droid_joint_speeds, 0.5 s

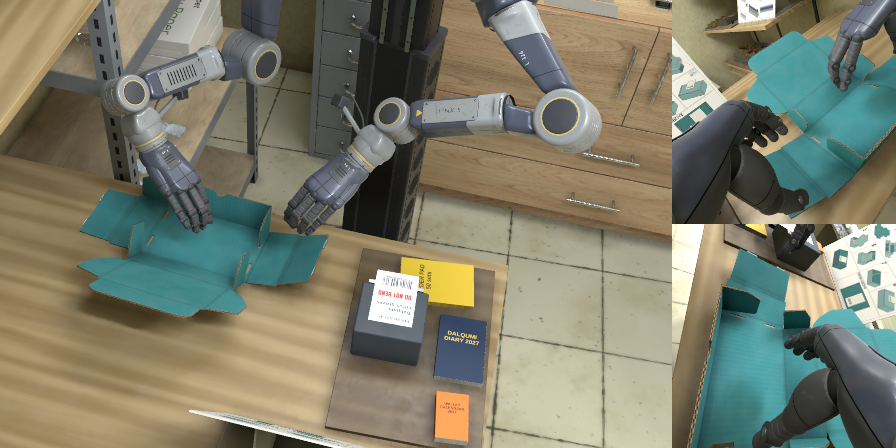R joints 0 24 18 76 31 -99 -87, 479 -180 943, -1 1 -100, 25 97 1, 96, tips 15 -13 123, 21 106 124, 4 107 125, -12 107 121, -28 105 102. L joints 47 66 -133 112 -11 -47 111, 404 38 976, 11 -33 -94, -95 23 -19, 68, tips 15 -5 124, 21 -89 125, 4 -89 126, -13 -88 122, -27 -91 108. Torso joints 748. Base. Camera 1413 524 2174, -62 -26 -74, -45 89 6

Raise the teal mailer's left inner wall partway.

[-0.02, -0.04, -0.02, -0.18, 0.00, 0.17, -0.12, 0.00, 0.000, 0.000, 0.000, 0.000, 0.000, 0.000, 0.000, 0.000, 0.000, 0.000, 0.000, 0.000, 0.000, 0.000, 0.000, 0.56, -0.15, -0.29, -0.10, -0.42, 0.21, 0.32, 0.29, 0.000, 0.000, 0.000, 0.000, 0.000, 0.000, 0.000, 0.000, 0.000, 0.000, 0.000, 0.000, 0.000, 0.000, 0.000, 0.005, 0.000, 0.000, 0.000]
